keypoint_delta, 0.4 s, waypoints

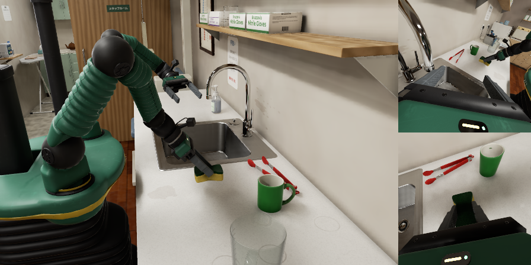R 16 508 966, 64 76 6, 10 0 -100, 42. L -58 362 1379, 54 41 -74, -80 -1 -59, 110. Base. Camera 1499, -1 36 93, 100 3 0

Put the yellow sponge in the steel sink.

R501500502500501496499501505 L501502502500498500500499500 B500500500
